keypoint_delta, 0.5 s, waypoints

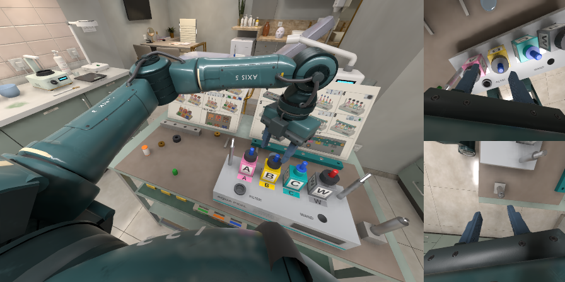R 444 254 91, 0 100 0, 3 0 100, 49. L 174 287 269, 0 100 0, 55 0 -83, 58. Base. Camera 479, 0 68 73, 100 0 0

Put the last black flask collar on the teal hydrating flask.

R500499500 L400486571534499535466499462 B500500500
